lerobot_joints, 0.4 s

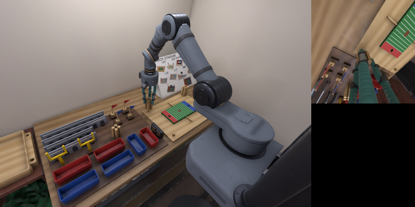R joints -3 5 48 98 -10 41 1, 610 -12 109, -1 0 -100, -24 -97 0, 42. Torso joints 914. Base. Camera -6 460 719, 59 -51 -63, -61 -79 6
{"j1.pos": -2.5, "j2.pos": 5.3, "j3.pos": 48.1, "j4.pos": 97.7, "j5.pos": -10.4, "j6.pos": 40.5, "j7.pos": 0.8, "grip.pos": 33, "t1.pos": 914.5, "forward.pos": 0.0, "left.pos": 0.0, "turn_left.pos": 0.0}

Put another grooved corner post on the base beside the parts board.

{"j1.pos": -2.6, "j2.pos": 5.1, "j3.pos": 48.8, "j4.pos": 97.6, "j5.pos": -10.2, "j6.pos": 39.9, "j7.pos": 0.7, "grip.pos": 28, "t1.pos": 914.5, "forward.pos": 0.0, "left.pos": 0.2, "turn_left.pos": 0.0}
